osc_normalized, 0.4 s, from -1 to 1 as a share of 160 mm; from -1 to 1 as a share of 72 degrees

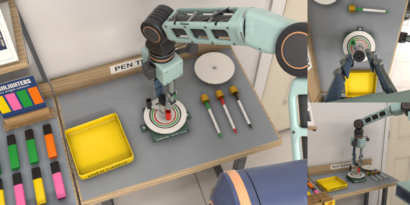R 543 169 135, 0 0 -100, -92 -38 0, 42. Base. Camera -150 302 1159, 55 -8 -83, -23 -97 -6

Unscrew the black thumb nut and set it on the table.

[-0.002, -0.001, 0.001, 0.000, 0.002, -0.163, 0.40, 0.000, 0.000, 0.000]
